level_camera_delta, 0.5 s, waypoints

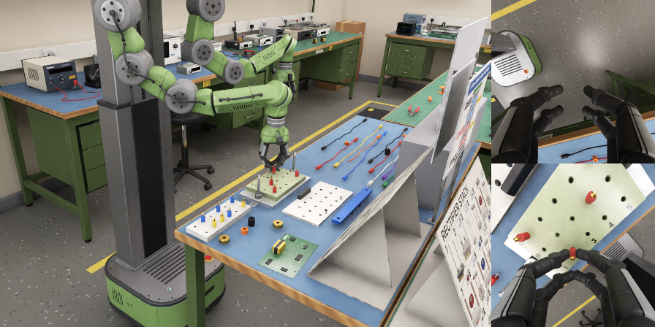R 113 615 1287, 0 100 0, -99 0 -16, 6, tips 19 -11 146, 18 11 146, -18 6 144, -18 -4 143. L 189 552 1851, 0 100 0, 84 0 55, 30, tips 18 23 146, 18 -23 147, -18 -23 147, -18 23 147. Base. Camera 1472, 1 43 90, 100 -3 0

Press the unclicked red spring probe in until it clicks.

R499513501500500500494t500524486i500465478m500471481r500528481 L500500500500500500501t500500501i500500500m500500500r500500500 B500500500
